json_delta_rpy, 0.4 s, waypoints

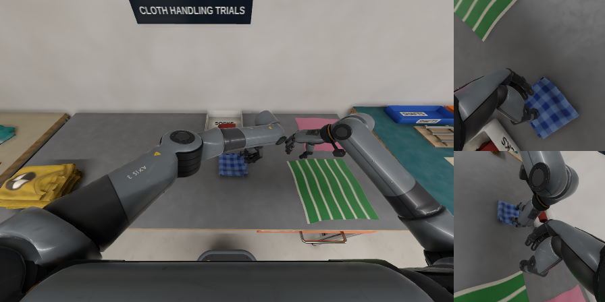R 504 -287 961, 0 -1 -100, 60 80 -1, 34, tips 17 22 123, 26 72 125, 6 72 125, -15 72 121. L 549 -83 867, 3 72 -69, 2 69 72, 30, tips 17 -23 124, 26 -70 124, 6 -70 124, -15 -70 121. Base. Head 0 52. Camera 125 -1 1461, 62 0 -79, 0 -100 0

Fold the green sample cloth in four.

{"right": {"position": {"x": 0.1, "y": 0.3, "z": -0.1}, "thumb": {"thumb_x": 0.1, "thumb_y": 0.0, "thumb_z": 0.0}, "index": {"index_x": -0.2, "index_y": 0.1, "index_z": 0.0}, "middle": {"middle_x": 0.0, "middle_y": 0.1, "middle_z": 0.0}, "ring": {"ring_x": 0.2, "ring_y": 0.1, "ring_z": 0.0}}, "left": {"position": {"x": -0.6, "y": -10.6, "z": 14.7}, "rotation": {"roll": -5.8, "pitch": 0.4, "yaw": -0.1}, "thumb": {"thumb_x": -0.3, "thumb_y": 0.3, "thumb_z": -0.5}, "index": {"index_x": -0.4, "index_y": -0.7, "index_z": -0.3}, "middle": {"middle_x": 0.0, "middle_y": 0.1, "middle_z": 0.0}, "ring": {"ring_x": -0.4, "ring_y": 0.0, "ring_z": 0.0}}, "head": {"pan": 0.1, "tilt": 0.0}}
